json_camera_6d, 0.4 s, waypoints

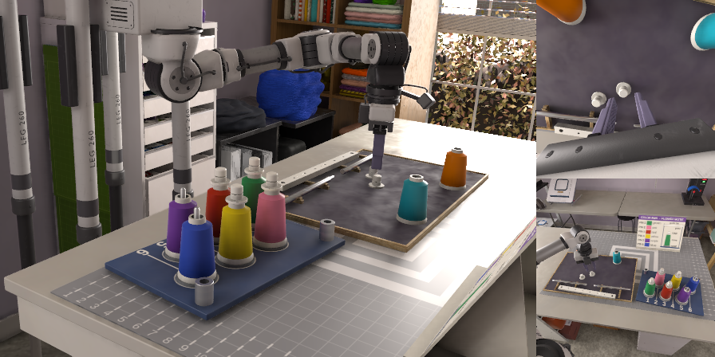R 221 -37 1283, -4 95 32, -19 30 -93, 32. Base. Camera 436, 4 -95 -32
{"arm": {"position": [0.221, -0.037, 1.283], "rotation": [0.982, 0.096, -0.164, -0.186, 0.303, -0.935], "gripper": 0.032}, "base": [0.000, 0.000, 0.000]}

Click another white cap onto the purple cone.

{"arm": {"position": [0.224, -0.034, 1.287], "rotation": [0.982, 0.094, -0.163, -0.184, 0.305, -0.934], "gripper": 0.032}, "base": [0.000, 0.000, 0.000]}
